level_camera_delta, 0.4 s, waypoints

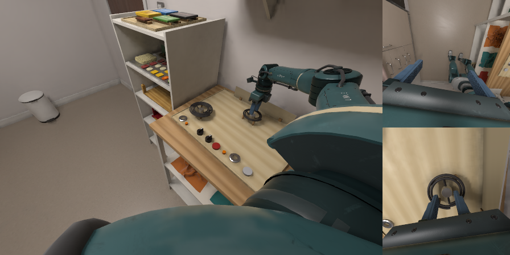R 330 493 609, -1 100 0, 75 0 66, 36. L -413 72 0, 0 100 0, 83 0 56, 110. Base. Head -34 46. Camera 565, 0 72 70, 100 0 0

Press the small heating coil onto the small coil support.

R501513501500501500500
